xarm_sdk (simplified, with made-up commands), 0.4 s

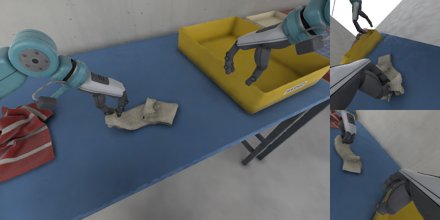R 547 -198 155, 0 0 -100, 81 58 0, 45, tips 15 17 125, 21 77 126, 4 77 125. L 495 143 59, -2 4 -100, -38 93 5, 2, tips 15 -34 124, 21 -51 126, 4 -50 125. Base. Head 0 50. Camera 213 0 407, 64 0 -77, 0 -100 0
right.set_servo_cartesian([546.9, -198.3, 155.2, -179.9, -0.1, 125.6])
right.set_gripper_position(400)
right.move_thumb(14.8, 16.8, 124.7)
right.move_index(20.8, 77.0, 125.5)
right.move_middle(4.0, 77.0, 125.2)
left.set_servo_cartesian([495.1, 142.9, 59.0, 177.2, 0.0, -157.9])
left.set_gripper_position(15)
left.move_thumb(14.6, -33.8, 124.5)
left.move_index(20.7, -50.9, 125.7)
left.move_middle(4.3, -50.1, 125.4)
base.move(0.0, 0.0, 0.0)
head.move(0.0, 50.0)

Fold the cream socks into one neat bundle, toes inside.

right.set_servo_cartesian([546.8, -198.3, 154.3, -179.9, -0.1, 125.6])
right.set_gripper_position(399)
right.move_thumb(14.8, 16.9, 124.7)
right.move_index(21.4, 77.6, 125.5)
right.move_middle(4.0, 77.1, 125.9)
left.set_servo_cartesian([513.7, 71.6, 91.2, 167.4, -0.3, -166.1])
left.set_gripper_position(0)
left.move_thumb(16.6, -46.5, 120.7)
left.move_index(20.4, -43.5, 122.8)
left.move_middle(4.6, -45.9, 123.2)
base.move(-0.1, 0.0, 0.0)
